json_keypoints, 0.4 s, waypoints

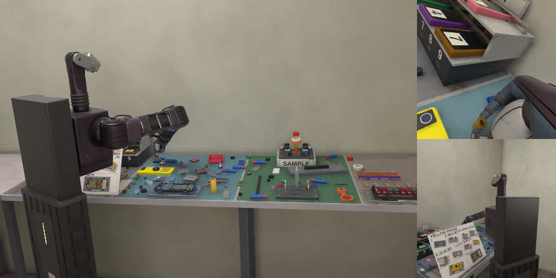R 527 149 53, -20 12 -97, 50 87 0, 5, tips 13 26 104, 13 50 105, 6 37 58, -8 34 52, -17 33 47. Base. Camera -813 -1356 669, 73 63 -26, 64 -77 -5
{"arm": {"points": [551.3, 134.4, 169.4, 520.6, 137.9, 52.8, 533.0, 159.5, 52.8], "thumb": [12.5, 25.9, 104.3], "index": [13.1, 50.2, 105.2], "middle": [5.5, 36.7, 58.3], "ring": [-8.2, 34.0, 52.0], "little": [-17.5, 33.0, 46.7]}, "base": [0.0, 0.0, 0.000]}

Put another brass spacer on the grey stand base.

{"arm": {"points": [549.5, 17.2, 185.0, 521.4, 29.2, 68.5, 535.3, 43.6, 68.4], "thumb": [13.5, 35.8, 101.4], "index": [14.1, 41.3, 102.1], "middle": [5.5, 36.7, 55.3], "ring": [-8.1, 34.2, 49.5], "little": [-17.6, 33.5, 44.3]}, "base": [-0.1, 0.1, -0.001]}
